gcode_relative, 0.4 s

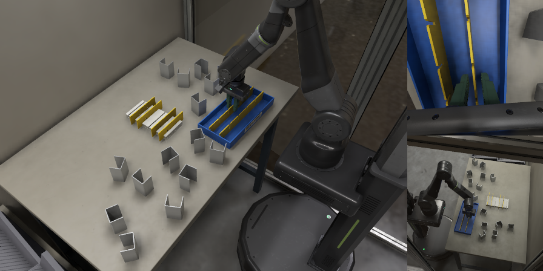R 432 -14 44, 0 0 -100, 100 -6 0, 20. Base. Camera -22 839 960, 38 -54 -75, -82 -57 0

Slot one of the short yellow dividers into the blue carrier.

G91 G1 X19.1 Y28.0 Z62.1 A0.0 B0.0 C0.2 S19.7
